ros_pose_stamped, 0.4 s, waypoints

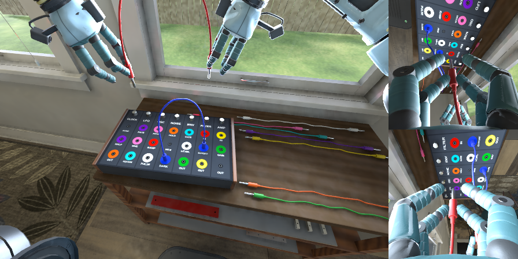R 531 25 347, 2 36 -93, -100 1 -2, 23, tips 19 -20 131, 19 20 131, -19 12 131, -19 -13 131. L 448 252 352, 19 -30 -93, 95 29 10, 23, tips 19 20 131, 19 -20 131, -19 -12 133, -19 12 134. Base. Camera 131 15 536, 66 12 -75, 18 -98 0
right_pose: {position: {x: 0.5311, y: 0.0251, z: 0.3473}, orientation: {x: -0.694, y: 0.697, z: 0.121, w: 0.137}}
right_gripper: {position: 0.0232}
right_thumb: {thumb_x: 0.0186, thumb_y: -0.0199, thumb_z: 0.1309}
right_index: {index_x: 0.0186, index_y: 0.0195, index_z: 0.1311}
right_middle: {middle_x: -0.0186, middle_y: 0.0119, middle_z: 0.1313}
right_ring: {ring_x: -0.0186, ring_y: -0.0127, ring_z: 0.1311}
left_pose: {position: {x: 0.4476, y: 0.2519, z: 0.3523}, orientation: {x: 0.590, y: 0.786, z: -0.067, w: 0.170}}
left_gripper: {position: 0.0235}
left_thumb: {thumb_x: 0.0186, thumb_y: 0.0201, thumb_z: 0.1313}
left_index: {index_x: 0.0186, index_y: -0.0196, index_z: 0.1313}
left_middle: {middle_x: -0.0186, middle_y: -0.0119, middle_z: 0.1328}
left_ring: {ring_x: -0.0186, ring_y: 0.0118, ring_z: 0.1338}
base: {forward: 0.0000, left: 0.0000, turn_left: 0.000}

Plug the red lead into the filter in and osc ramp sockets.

right_pose: {position: {x: 0.5305, y: 0.0246, z: 0.3035}, orientation: {x: -0.694, y: 0.697, z: 0.121, w: 0.137}}
right_gripper: {position: 0.0235}
right_thumb: {thumb_x: 0.0186, thumb_y: -0.0205, thumb_z: 0.1308}
right_index: {index_x: 0.0186, index_y: 0.0191, index_z: 0.1312}
right_middle: {middle_x: -0.0186, middle_y: -0.0047, middle_z: 0.1242}
right_ring: {ring_x: -0.0186, ring_y: 0.0040, ring_z: 0.1241}
left_pose: {position: {x: 0.4470, y: 0.2524, z: 0.3081}, orientation: {x: 0.590, y: 0.786, z: -0.067, w: 0.170}}
left_middle: {middle_x: -0.0186, middle_y: 0.0037, middle_z: 0.1262}
left_ring: {ring_x: -0.0186, ring_y: -0.0034, ring_z: 0.1277}
base: {forward: -0.0001, left: -0.0001, turn_left: 0.000}
